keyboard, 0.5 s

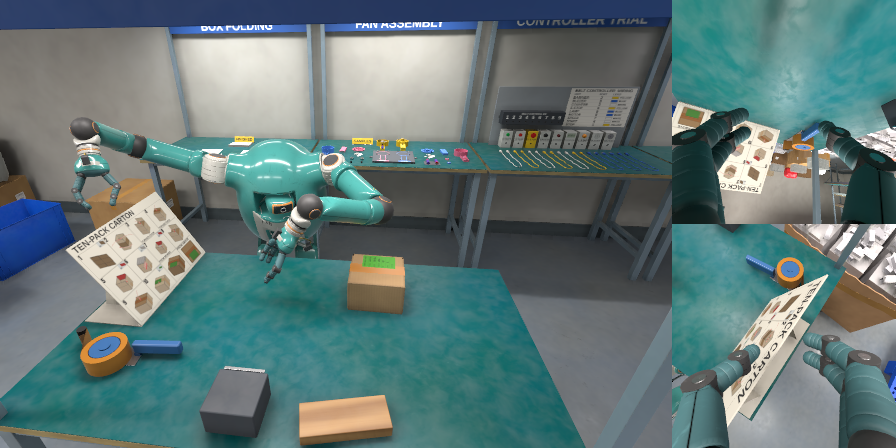R -734 435 986, 20 85 -48, -88 -6 -47, 47, tips 0 -35 146, 12 29 147, -12 29 147. L -211 594 861, -58 82 -5, 22 9 -97, 77, tips 0 48 146, 12 -47 147, -12 -46 147. Base. Camera 765, -1 46 89, 100 1 0

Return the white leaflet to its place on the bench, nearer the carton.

R> d7 f17 w57 i4 e24 l22 x22 thumb 0 6 -2 index 0 -5 -1 middle 0 -5 -1 L> x1
